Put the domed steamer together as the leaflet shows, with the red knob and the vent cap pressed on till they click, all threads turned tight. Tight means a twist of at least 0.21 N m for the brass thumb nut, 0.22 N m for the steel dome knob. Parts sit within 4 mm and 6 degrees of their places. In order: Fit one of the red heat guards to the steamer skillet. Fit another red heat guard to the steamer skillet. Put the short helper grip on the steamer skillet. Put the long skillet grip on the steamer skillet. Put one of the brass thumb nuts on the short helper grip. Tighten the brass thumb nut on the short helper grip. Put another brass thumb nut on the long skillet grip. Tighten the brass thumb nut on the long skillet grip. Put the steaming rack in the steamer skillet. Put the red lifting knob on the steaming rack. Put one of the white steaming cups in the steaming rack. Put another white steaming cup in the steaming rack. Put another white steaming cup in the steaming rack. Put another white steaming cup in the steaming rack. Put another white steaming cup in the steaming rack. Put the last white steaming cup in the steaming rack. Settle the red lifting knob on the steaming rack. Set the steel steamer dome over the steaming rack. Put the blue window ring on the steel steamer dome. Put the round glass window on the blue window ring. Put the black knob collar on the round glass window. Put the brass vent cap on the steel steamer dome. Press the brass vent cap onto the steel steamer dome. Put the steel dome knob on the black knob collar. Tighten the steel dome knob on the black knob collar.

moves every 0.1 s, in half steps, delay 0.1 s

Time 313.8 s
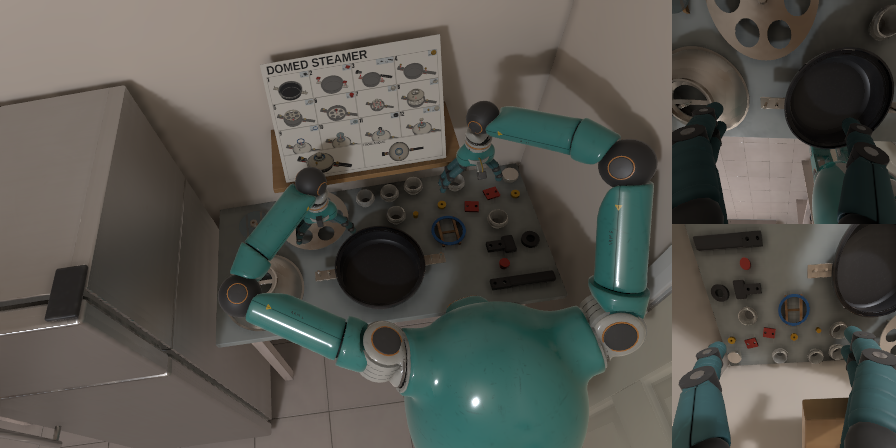C559 R557762433500600501400500491126t500425646i512574647m488574647e613692385 L459779409499600500600501509126t500575645i512426647m488426647e420733347

hold
L501482489
L504454473
L505428465
L505416468
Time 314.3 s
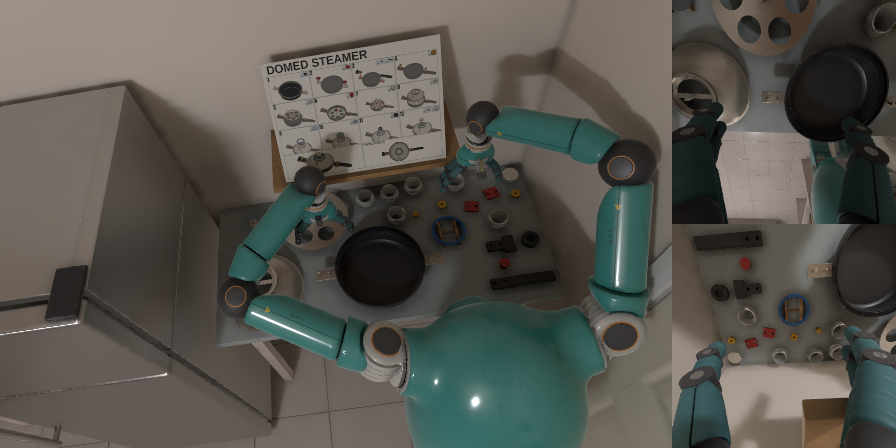C559 R557762433500600501400500490126t500425646i512574647m488574647e613692385 L460767403499600500600501509126t500575645i512426647m488426647e420731344

L501434479
L501472492
hold
hold
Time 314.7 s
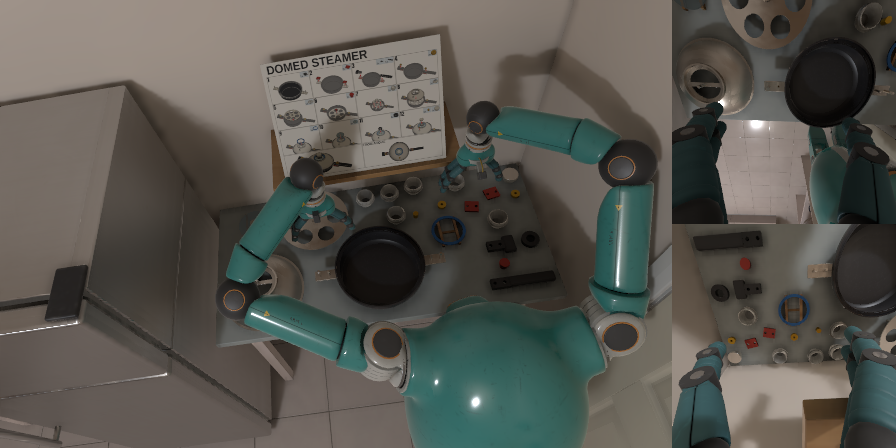C559 R557762433500600501400500491126t500425646i512574647m488574647e613692386 L460761402499600500600501509126t500575645i512426647m488426647e421729344

hold
L501498502
L512488506504504499500
L530472512510512500500
L548452515517520502500
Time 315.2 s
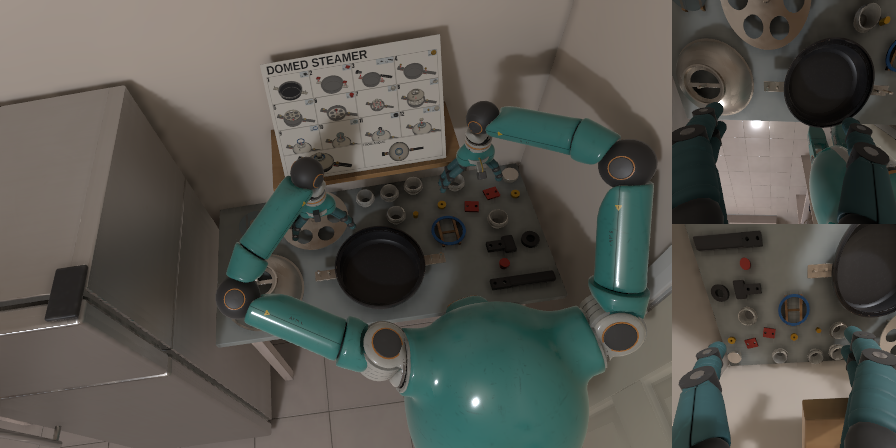C559 R557762433500600501400500490126t500425646i512574647m488574647e613692385 L462759402500600502600500507126t500575645i512426647m488426647e422728346

L568430517524526501500
L588412514531532501500e530466537
L605396503535538502500
L617384486541542503500
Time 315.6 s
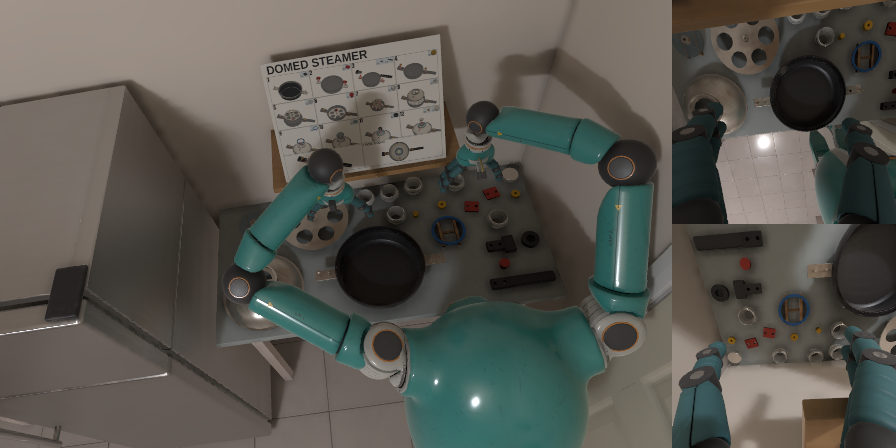C559 R557762433500600501400500491126t500425646i512574647m488574647e613692385 L482739406502597526598503481126t500575645i512426647m488426647e428721354

L625380467544546503500
L631376446546548507500
L632380425547550508500
L629388402547552508500
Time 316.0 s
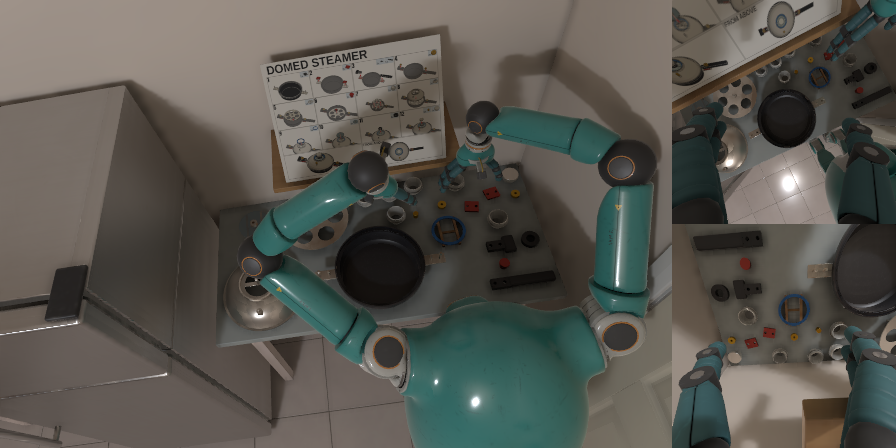C559 R557762433500600501400500491126t500425646i512574647m488574647e613692385 L506716397510585552588517455126t500575645i512426647m488426647e442707362

L621402385546552509500e578426504
L609420374544548511500e577430497
L595440370542546510500e578434486
L581456371539542510500e571440477
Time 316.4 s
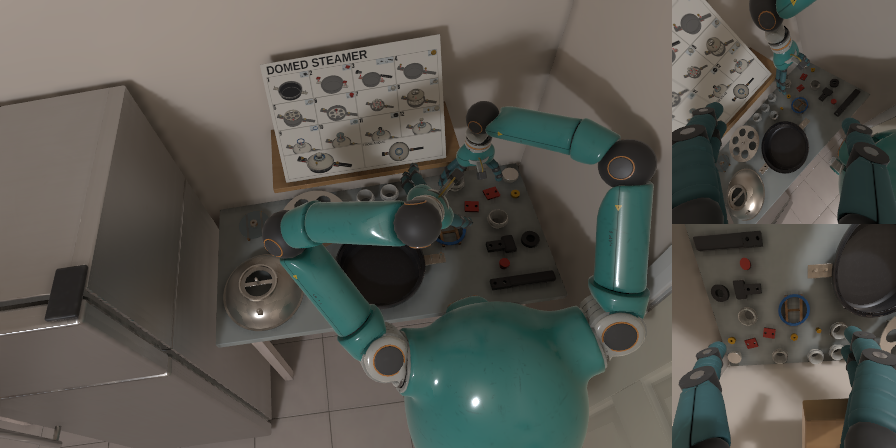C559 R557762433500600501400500491126t500425646i512574647m488574647e613692385 L532695372528564571564543436126t500575645i512426647m488426647e459691360

L566472381534536511500e566448473
L551482395530532509500e559456471
L538494416522526508500e545470477
L527498438515518506500e535478480
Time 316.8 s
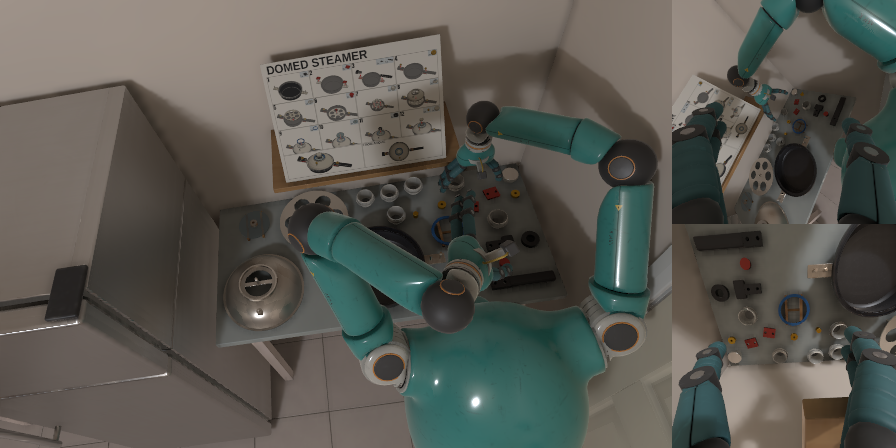C559 R557762433500600501400500491126t500425646i512574647m488574647e613692386 L545689347544548576543563435126t500575645i512426647m488426647e472681354

L516500459511512504500
L508500481
hold
hold
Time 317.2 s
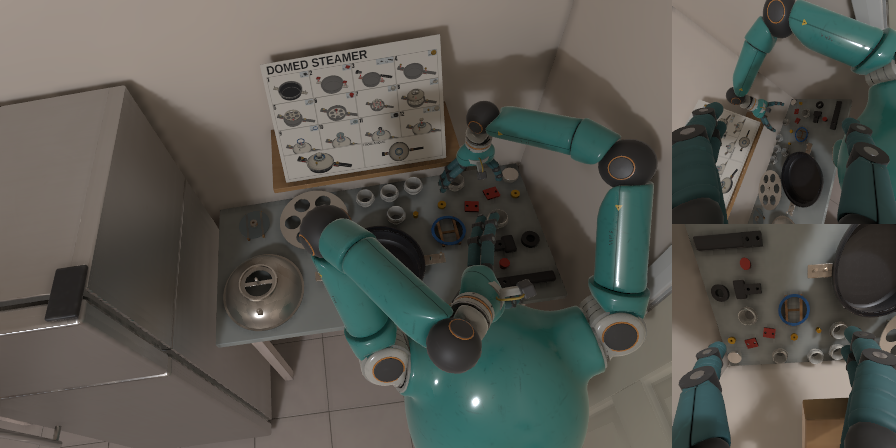C559 R557762433500600501400500490126t500425646i512574647m488574647e613692386 L548689339548544576536569437126t500575645i512426647m488426647e475679352

hold
hold
hold
B499503500
B497509500
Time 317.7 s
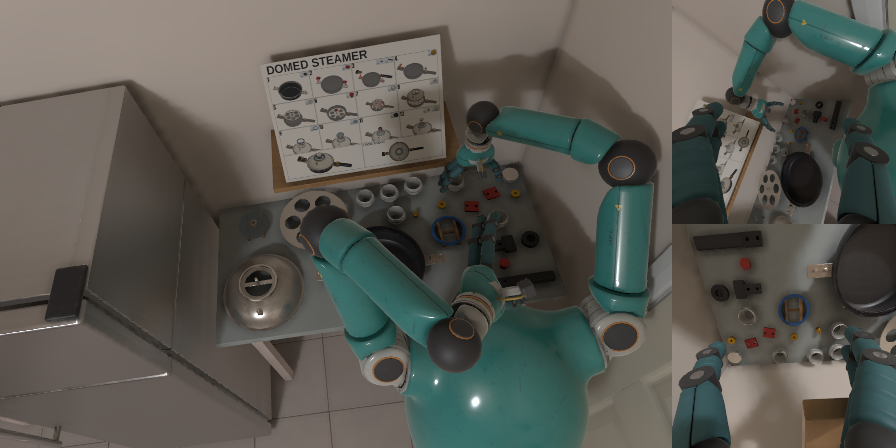C559 R557762433500600501400500490126t500425646i512574647m488574647e613692385 L548689339548544576536568437126t500575645i512426647m488426647e474679352

B496516501
B494521501
L493500498500502500500 B493526501
B491530501
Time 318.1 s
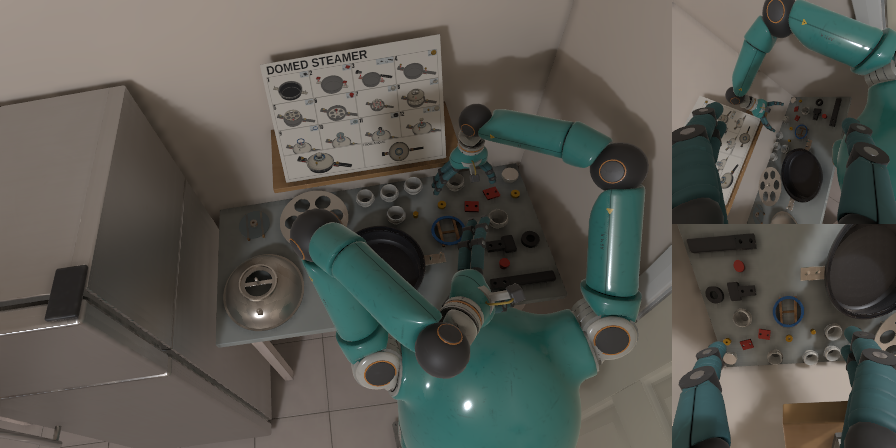C559 R549762430500600501400500490126t500425646i512574647m488574647e604692382 L541689336548544576536568437126t500575645i512426647m488426647e466679348

B491533501
B490534501
B490534501
B490533502
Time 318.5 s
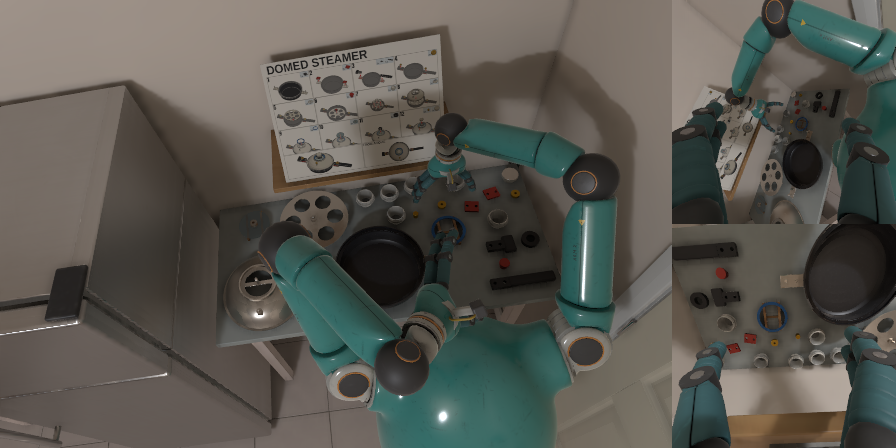C559 R535762425500600501401500490126t500425646i512574647m488574647e590692377 L527689331548545575536568437126t500575645i512426647m488426647e451679343

B491531502
B493528501
B494523500
B495518500
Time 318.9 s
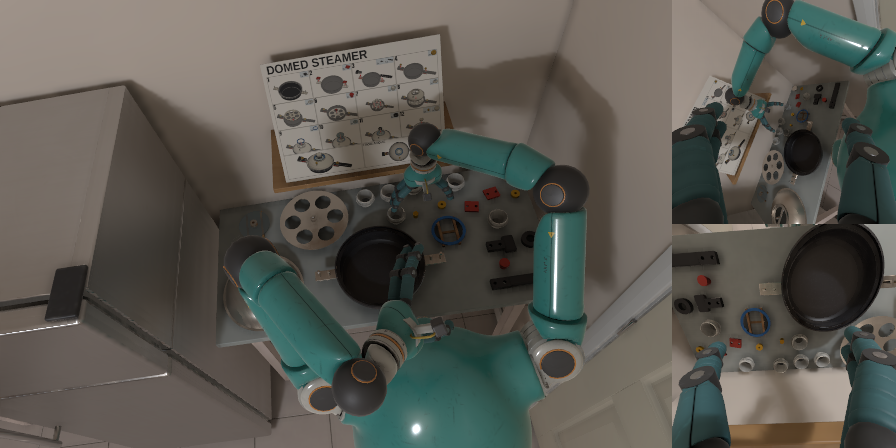C559 R520762419500600501401501490126t500425646i512574647m488574647e577692372 L512689325548544576536568437126t500575645i512426647m488426647e439679338

B496512501
B498505501
hold
hold
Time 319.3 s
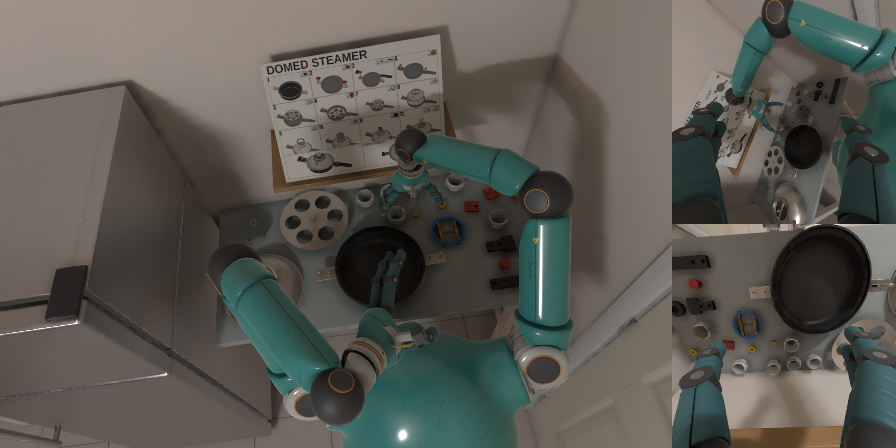C559 R517762418500600501401501489126t500425646i512574647m488574647e574692371 L509689323548544576537568437126t500575645i512426647m488426647e436679336

hold
hold
hold
hold
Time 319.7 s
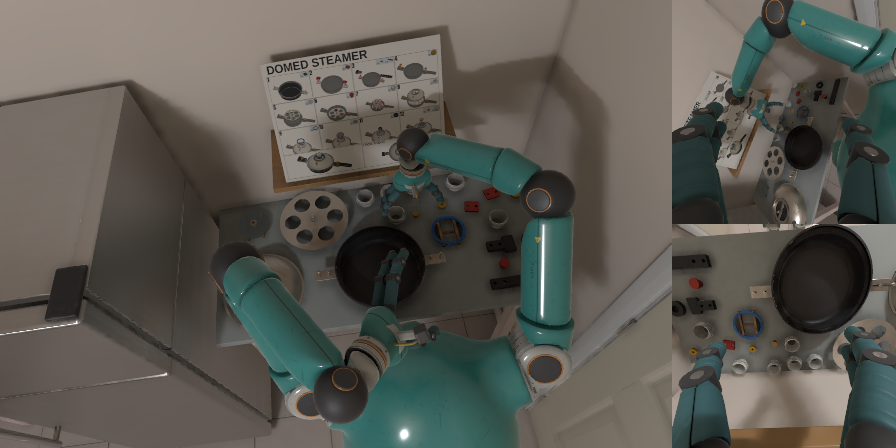C559 R517762418500600501401500489126t500425646i512574647m488574647e574692371 L510689324548545576536568437126t500575645i512426647m488426647e436679336

hold
hold
hold
R533530512500484500500t500501500i500499500m500499500e535522521
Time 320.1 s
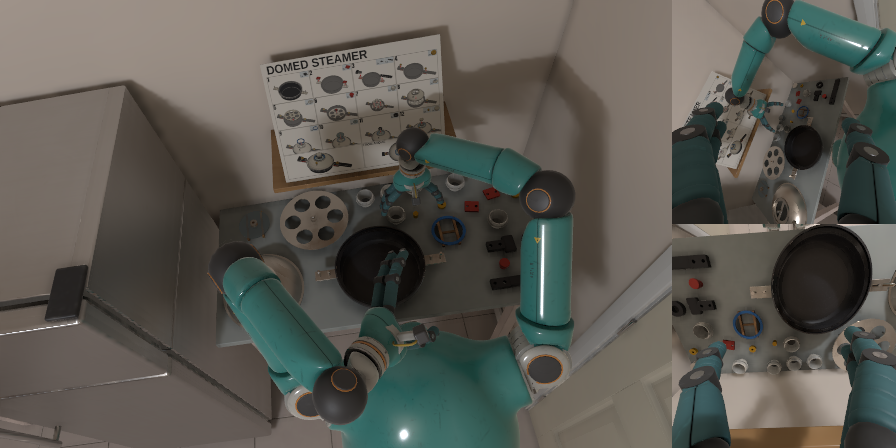C559 R517762418500600501401500489126t500425646i512574647m488574647e574692371 L510689324548545576536568437126t500575645i512426647m488426647e436679336

R566558524500466500500t500510500i500490500m500490500e567540533
R583576533498458501500t500512500i500488500m500488500e571544531
R586578534501454502500t500511500i500489500m500489500
R585580532503452500500t500508499i500490499m500490499
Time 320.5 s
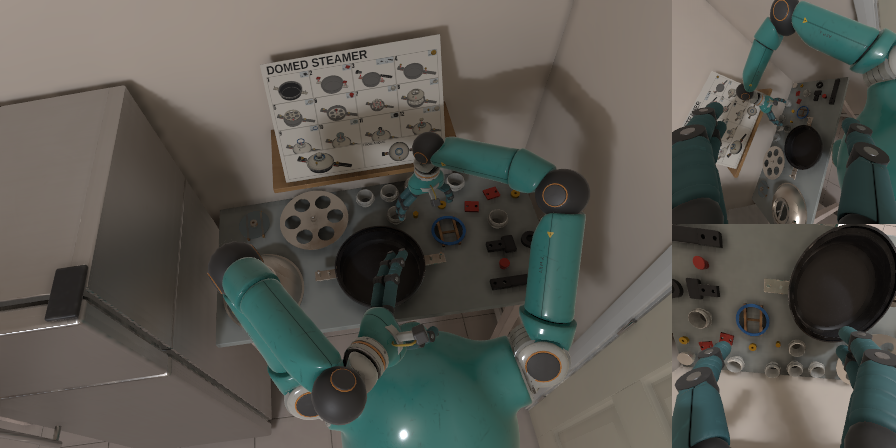C559 R534777424499600501408500461109t500436646i512562647m488562647e589701377 L510689324548545576536568437126t500575645i512426647m488426647e436679336

R583578531506452501500t500507500i500489500m500489500
R583578531510454500500t500506500i500489500m500489500
R587580532510454500500t500506500i500488500m500488500
R586578534502454499500t500507500i500489500m500489500
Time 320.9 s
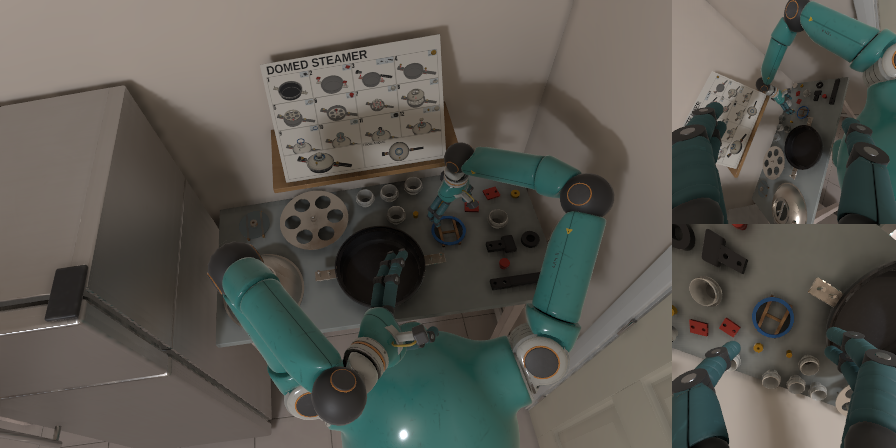C559 R550792430499600506425503434091t500443646i512551647m488551647e603711379 L510689324548545576536568437126t500575645i512426647m488426647e436679336

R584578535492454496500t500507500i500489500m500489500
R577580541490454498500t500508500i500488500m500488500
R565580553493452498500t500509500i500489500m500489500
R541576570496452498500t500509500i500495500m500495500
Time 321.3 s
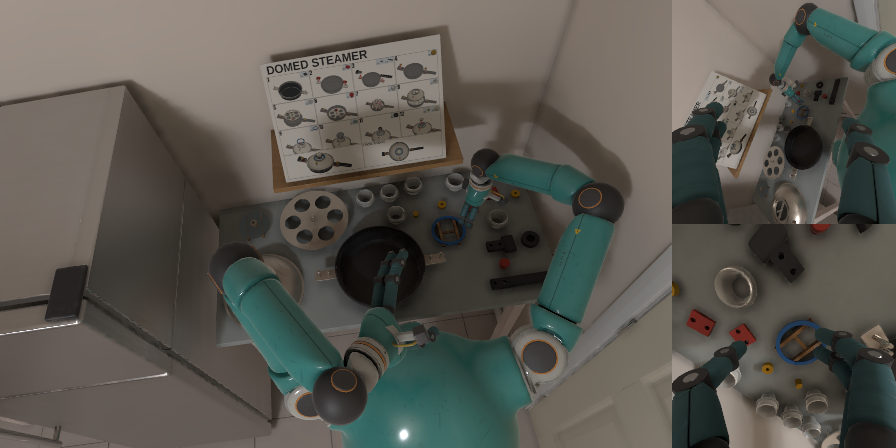C559 R567810439499600500452499412070t500451646i512538647m488538647e608725384 L510689324548545576536568437126t500575645i512426647m488426647e436679336

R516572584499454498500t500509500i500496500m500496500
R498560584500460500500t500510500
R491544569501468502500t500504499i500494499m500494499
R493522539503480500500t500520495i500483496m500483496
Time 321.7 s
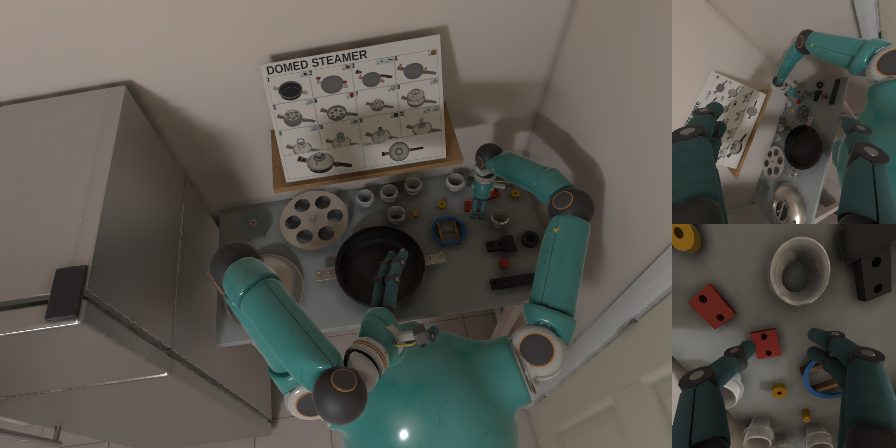C559 R571824456500600497482497402054t500462646i512533647m488533647e597742393 L510689324548545576536568437126t500575645i512426647m488426647e436679336

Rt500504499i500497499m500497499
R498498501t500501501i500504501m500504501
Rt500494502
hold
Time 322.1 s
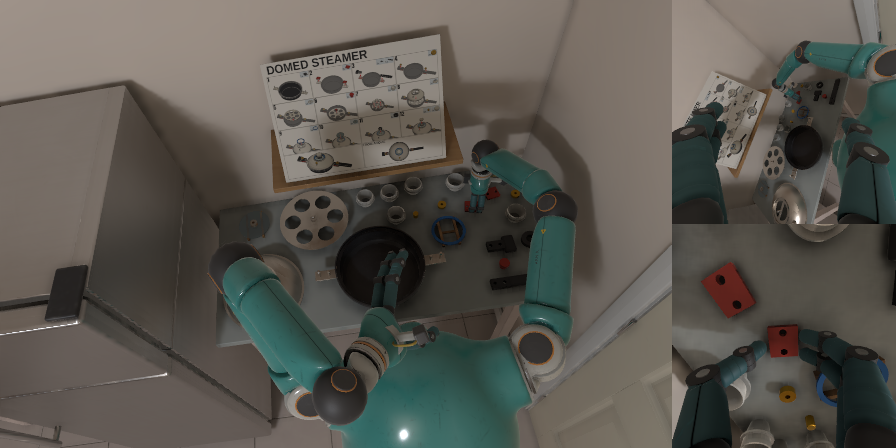C559 R571826459500600499488499401045t500468645i512530646m488530646e596743394 L510689324548545576536568437126t500575645i512426647m488426647e436679336

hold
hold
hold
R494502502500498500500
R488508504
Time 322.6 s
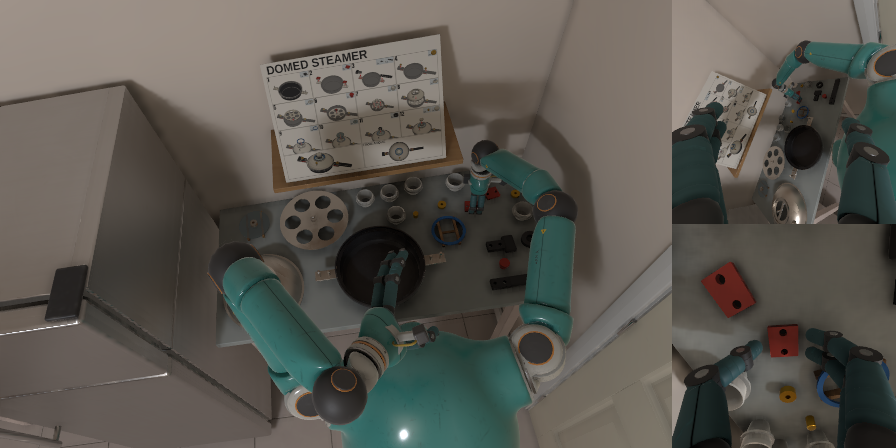C559 R570826459500600499488499401048t500467645i512532647m488532647e596743394 L510689324548545576536568437126t500575645i512426647m488426647e436679336

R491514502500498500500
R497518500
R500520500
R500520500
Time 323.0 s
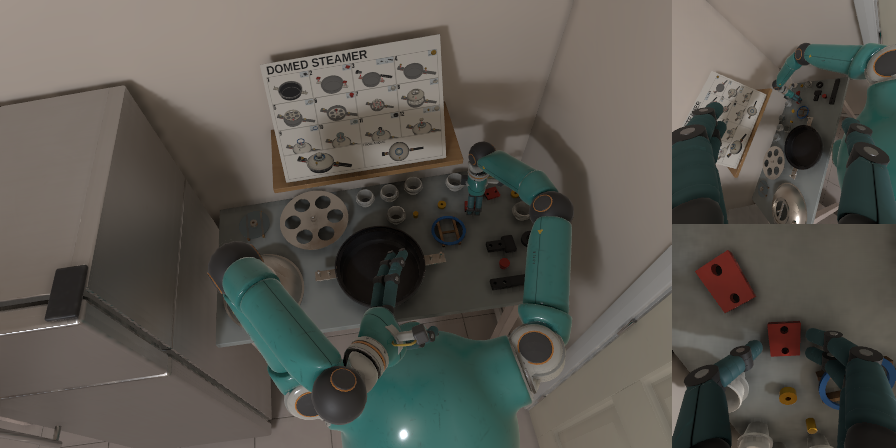C559 R569830459500600499489499401048t500467645i512532647m488532647e594746395 L510689324548545576536568437126t500575645i512426647m488426647e436679336

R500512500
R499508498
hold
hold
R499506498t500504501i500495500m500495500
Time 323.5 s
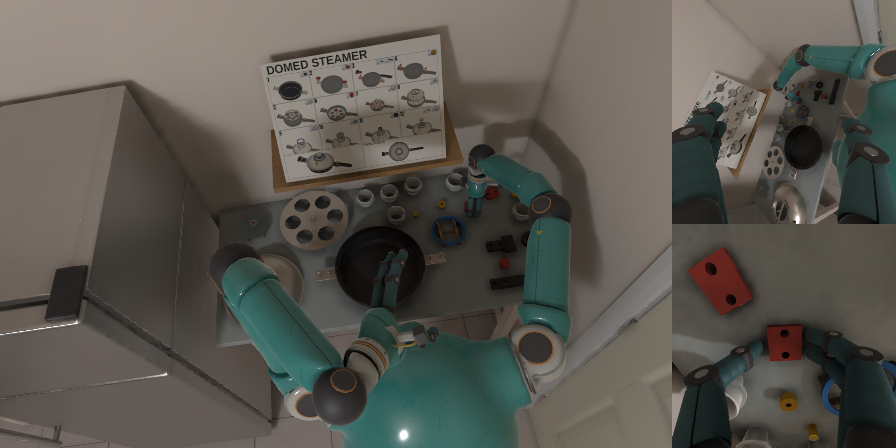C559 R569830459500600499489499401047t500468645i512532647m488532647e594746395 L510689324548545576536568437126t500575645i512426647m488426647e436679336

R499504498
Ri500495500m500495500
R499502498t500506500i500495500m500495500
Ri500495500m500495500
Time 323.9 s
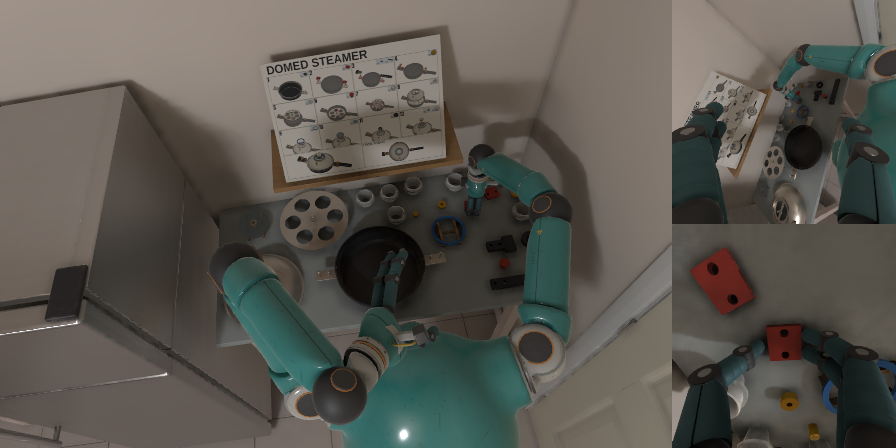C559 R569830460500600500489500401040t500470646i512527647m488527647e595746395 L510689324548545576536568437126t500575645i512426647m488426647e436680336

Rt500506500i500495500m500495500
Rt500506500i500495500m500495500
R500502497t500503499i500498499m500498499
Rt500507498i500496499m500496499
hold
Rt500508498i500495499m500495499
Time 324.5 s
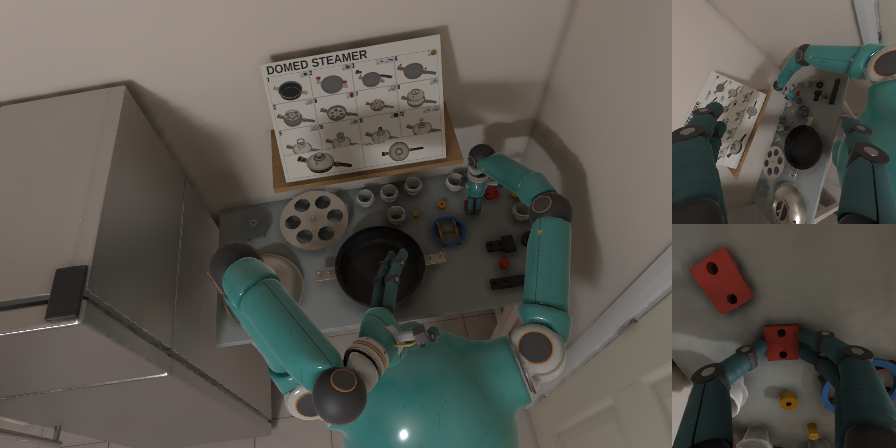C559 R569830459500600499489499401034t500473646i512524647m488524647e595746395 L510689324548545576536568437126t500575645i512426647m488426647e436679336

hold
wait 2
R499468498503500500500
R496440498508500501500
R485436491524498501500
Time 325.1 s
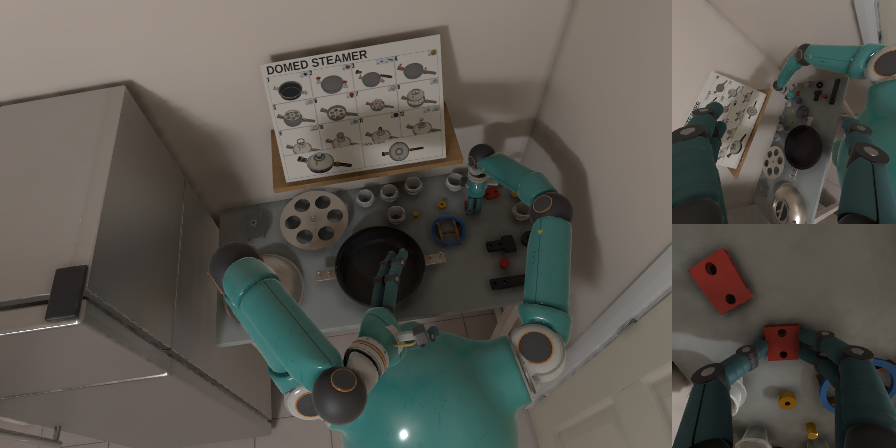C559 R569826459500600501489501401033t500473646i512524647m488524647e597741393 L510689324548545576536568437126t500575645i512426647m488426647e436679336

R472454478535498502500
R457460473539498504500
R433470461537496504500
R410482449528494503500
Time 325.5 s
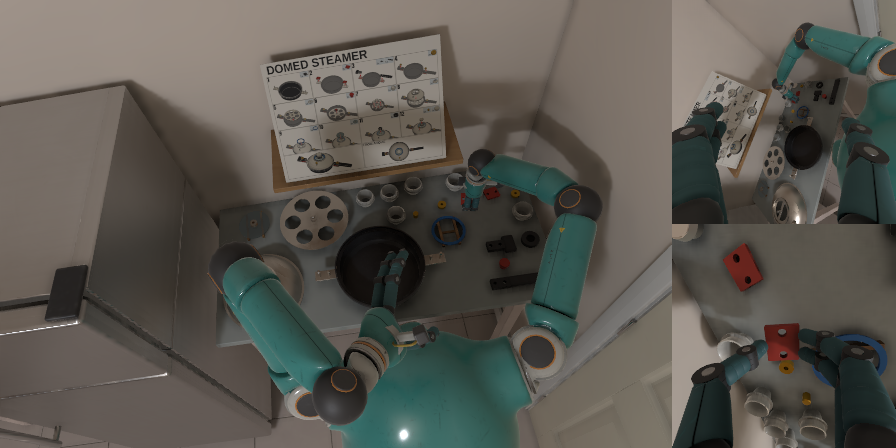C559 R559814454497595530491530405033t500473646i512524647m488524647e604726386 L510689324548545576536568437126t500575645i512426647m488426647e436679336

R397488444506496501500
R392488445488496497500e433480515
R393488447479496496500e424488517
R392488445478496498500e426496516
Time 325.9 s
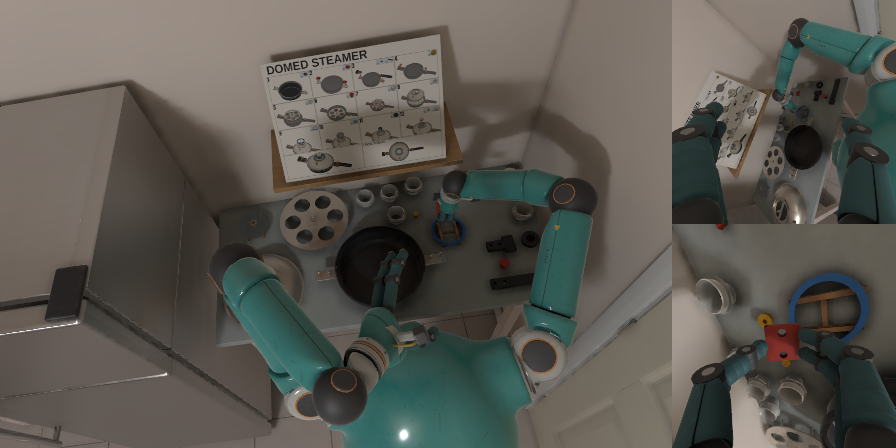C559 R539812444497596529495529404033t500473646i512524647m488524647e591720389 L510689324548545576536568437126t500575645i512426647m488426647e436679336

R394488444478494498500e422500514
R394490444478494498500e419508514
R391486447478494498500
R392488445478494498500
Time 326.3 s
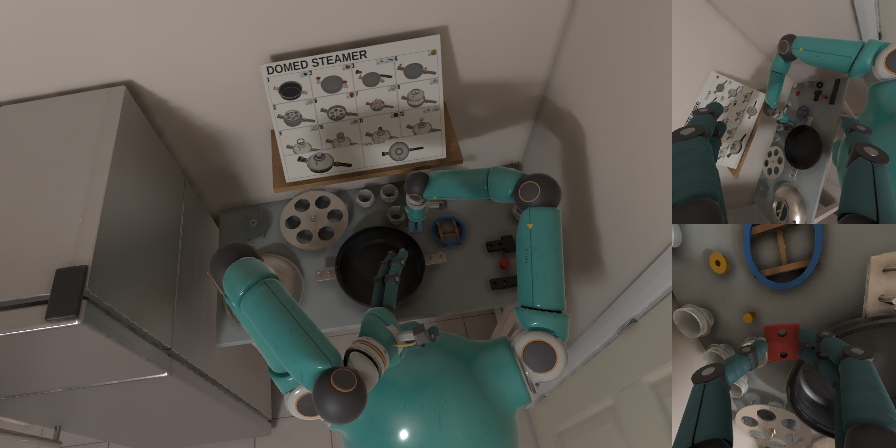C559 R512809430499599510499510401033t500473646i512524647m488524647e574722392 L510689324548545576536568437126t500575645i512426647m488426647e436679336

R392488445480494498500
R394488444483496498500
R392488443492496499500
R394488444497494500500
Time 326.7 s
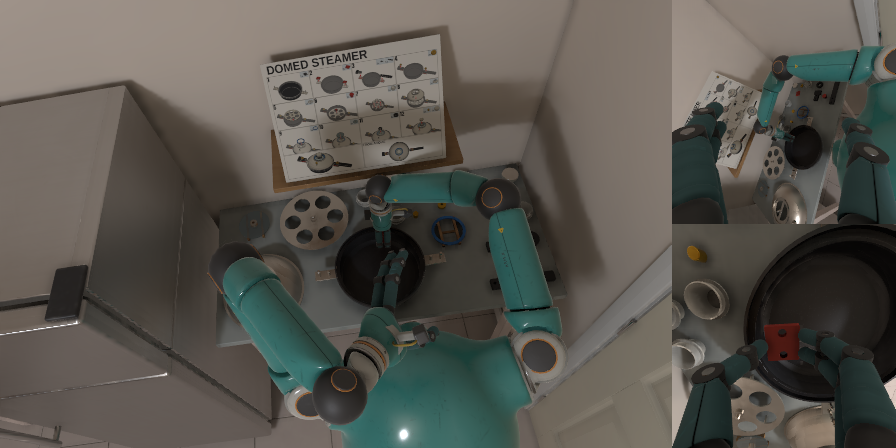C559 R491807419500600499503499400033t500473646i512524647m488524647e554726391 L510689324548545576536568437126t500575645i512426647m488426647e436679336

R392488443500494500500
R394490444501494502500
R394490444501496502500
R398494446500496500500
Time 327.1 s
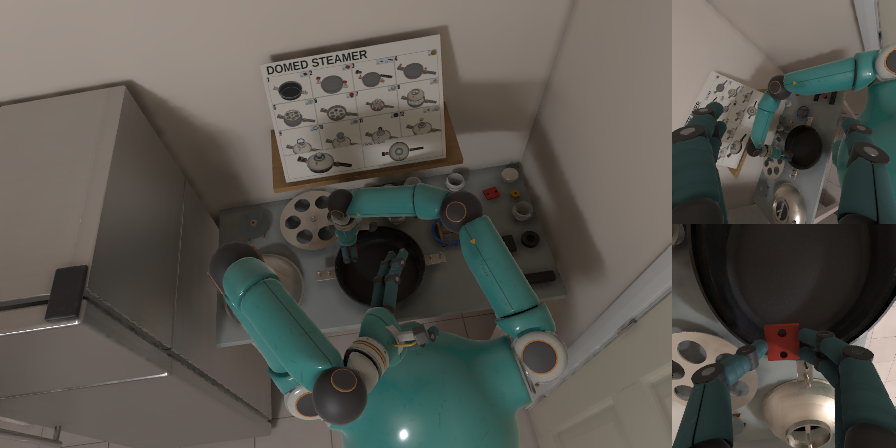C559 R465804405500600499507499400033t500473646i512524647m488524647e534729384 L510689324548545576536568437126t500575645i512426647m488426647e436679336

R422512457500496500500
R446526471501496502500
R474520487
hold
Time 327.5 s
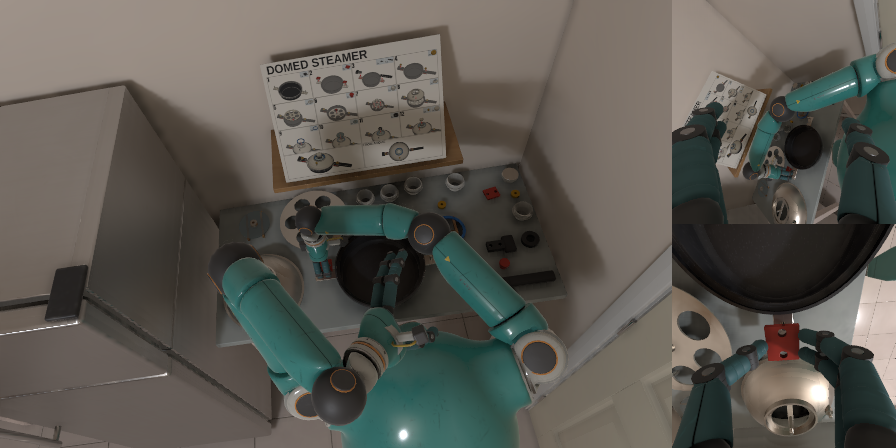C559 R452807398501600499510499400033t500473646i512524647m488524647e522735378 L510689324548545576536568437126t500575645i512426647m488426647e436679336

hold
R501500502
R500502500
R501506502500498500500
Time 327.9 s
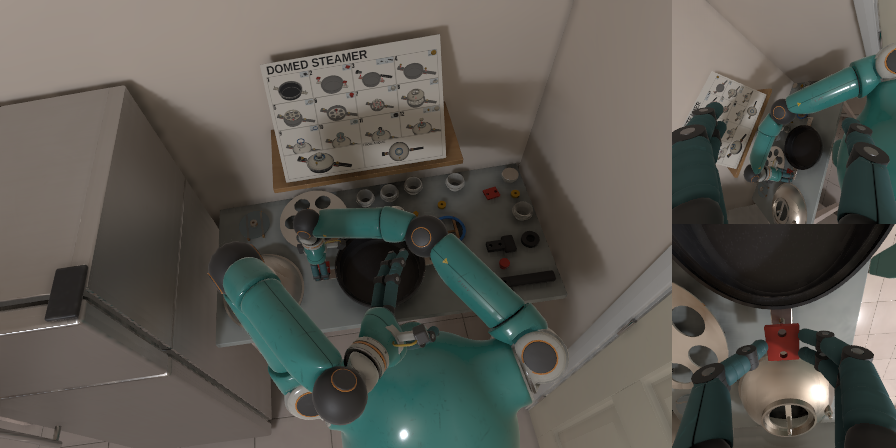C559 R452807399500600499510499400033t500473646i512524647m488524647e522735378 L510689324548545576536568437126t500575645i512426647m488426647e436679336

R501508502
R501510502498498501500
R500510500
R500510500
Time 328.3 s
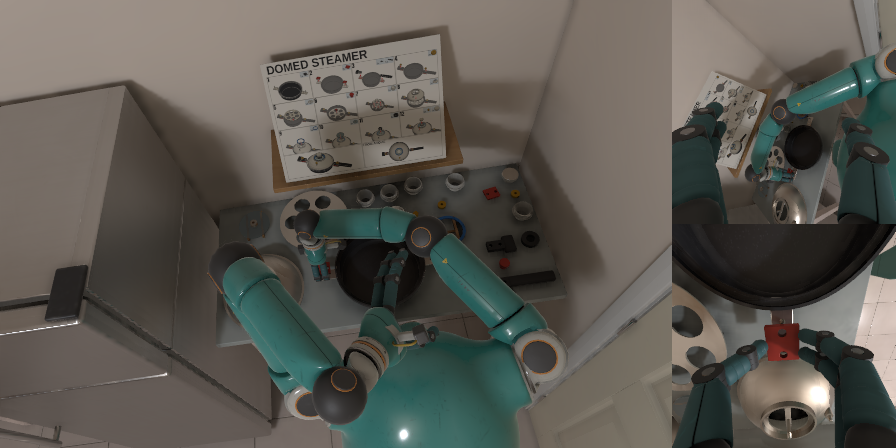C559 R452810399500600498511498401033t500473646i512524647m488524647e523736379 L510689324548545576536568437126t500575645i512426647m488426647e436679336

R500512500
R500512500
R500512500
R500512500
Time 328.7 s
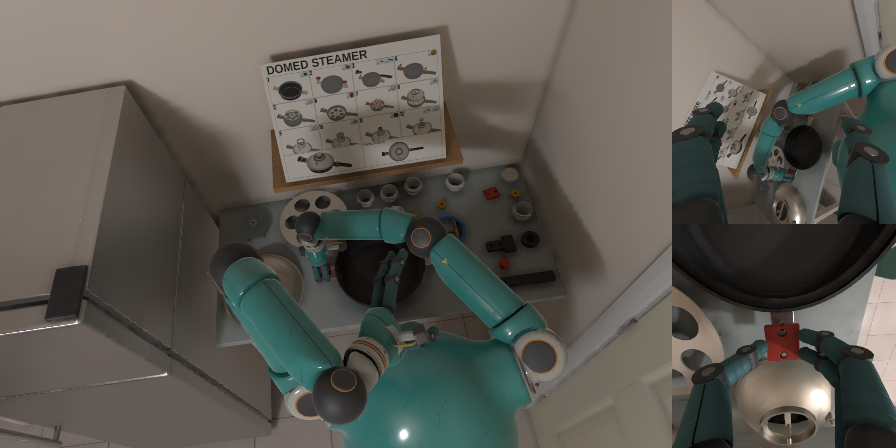C559 R452812399500600498511498401033t500473646i512524647m488524647e522737379 L510689324548545576536568437126t500575645i512426647m488426647e436679336

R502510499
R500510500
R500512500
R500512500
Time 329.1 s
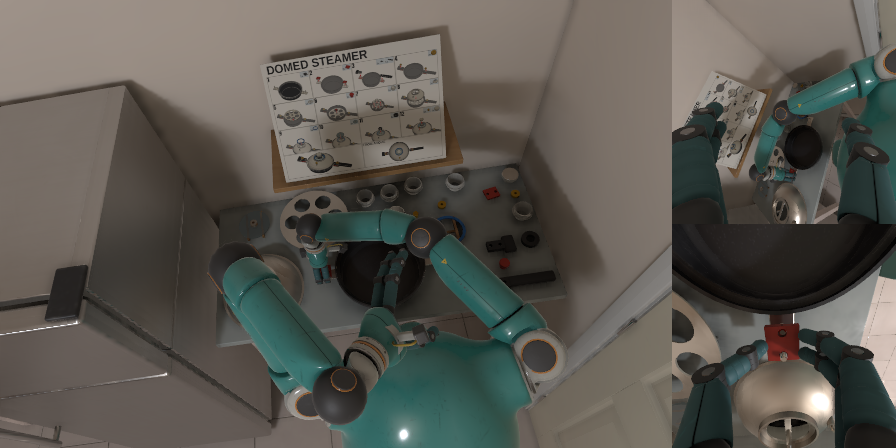C559 R452814399499600498511498401033t500473646i512524647m488524647e522739379 L510689324548545576536568437126t500575645i512426647m488426647e436679336

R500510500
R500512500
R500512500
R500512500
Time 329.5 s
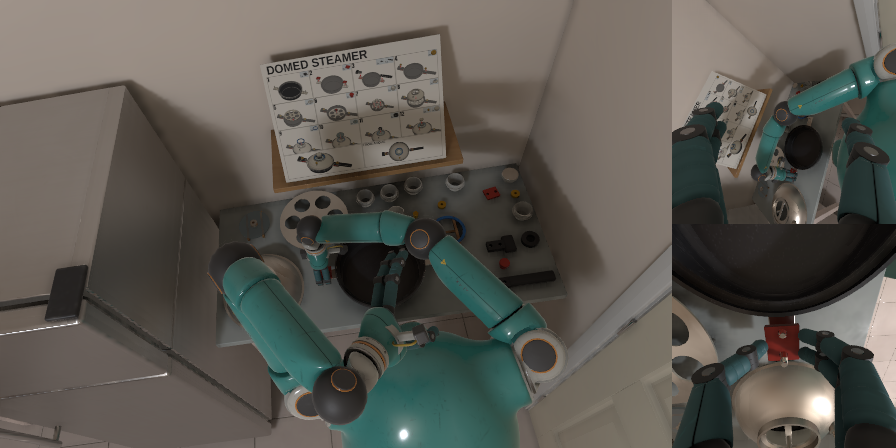C559 R452817399500600498511498401033t500473646i512524647m488524647e522740379 L510689324548545576536568437126t500575645i512426647m488426647e436679336

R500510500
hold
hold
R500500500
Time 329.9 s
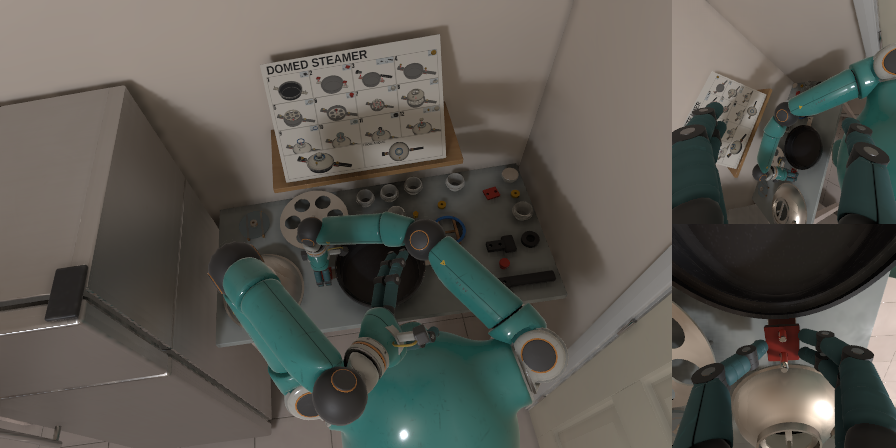C559 R452818399499600498511498401033t500473646i512524647m488524647e522741379 L510689324548545576536568437126t500575645i512426647m488426647e436679336

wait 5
R500500500t500503499i500497499m500497499
R500498500t500499500i500499500m500499500
R500496500t500498500i500502500m500502500
R501490502t500498500i500503500m500503500
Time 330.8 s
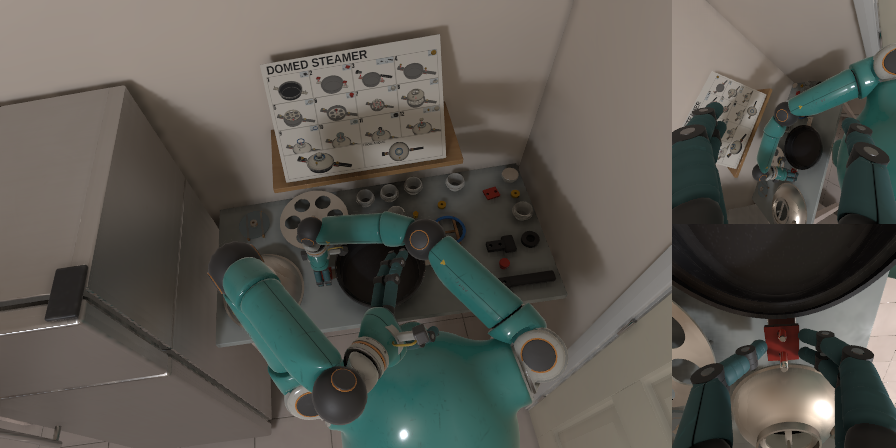C559 R452817399500600498511498401036t500471646i512524647m488524647e522740379 L510689324548545576536568437126t500575645i512426647m488426647e436679336

R511460507t500497500i500505500m500505500
R522434511499498498500t500495500i500507500m500507500
R517450509t500496500
hold
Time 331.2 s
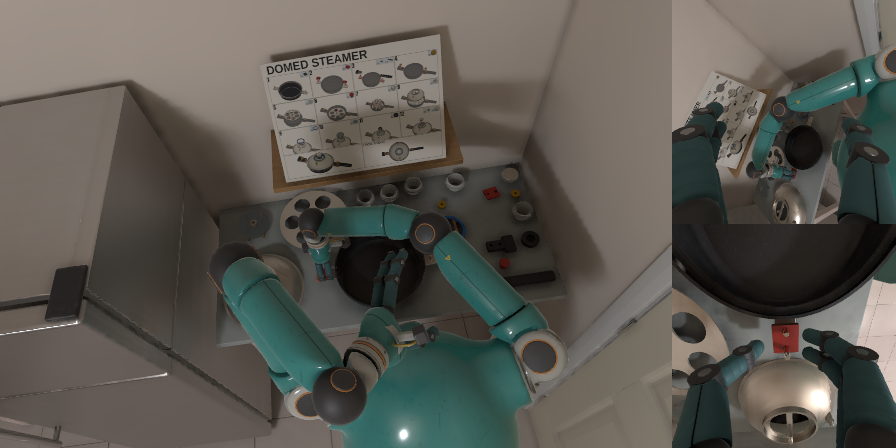C559 R456807401500600498512498401046t500468646i512530647m488530647e525734380 L510689324548545576536568437126t500575645i512426647m488426647e436679336

R499500498
hold
hold
B501503500
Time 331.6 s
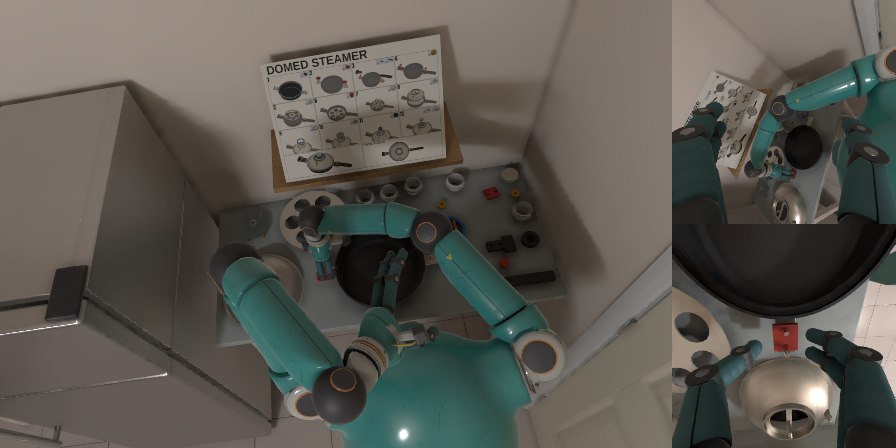C559 R455807400500600498512498401048t500467646i512532647m488532647e525734380 L510689324548545576536568437126t500575645i512426647m488426647e436679336

B504508500
B507515500
B510521501
R497502503 B512526501
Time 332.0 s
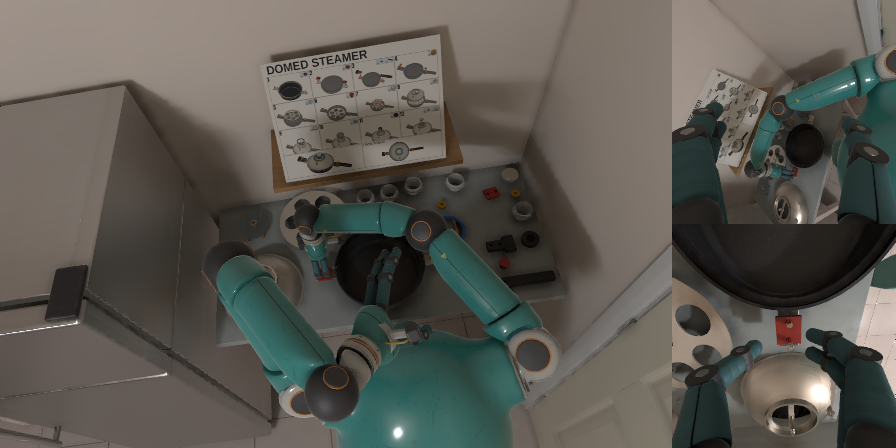C559 R448807403500600498512498401048t500467646i512532647m488532647e519734382 L503689326547545576537568437126t500575645i512426647m488426647e430679338

B513529501
B515532501
B516534501
B516535501
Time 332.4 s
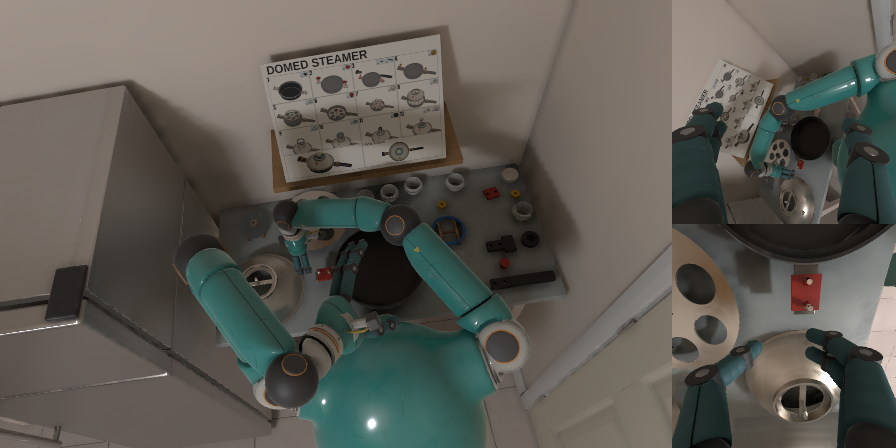C559 R435807407500600498512498401048t500467646i512532647m488532647e504734387 L490689331547545576537569437126t500575645i512426647m488426647e416679343

B516534501
B515533501
B514531501
B513528500
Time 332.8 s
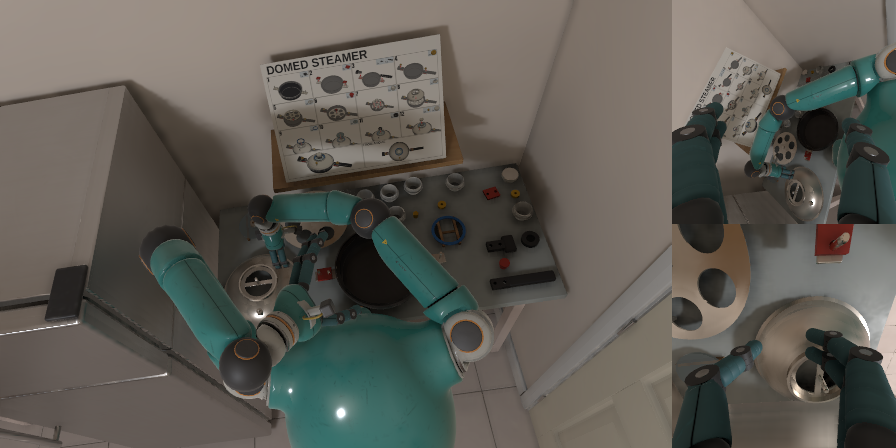C559 R417807413500600498513498401048t500467646i512532647m488532647e489734392 L472689336547545576537568437126t500575645i512426647m488426647e400679348

B511523500
B509518501
B506513501
B503507500
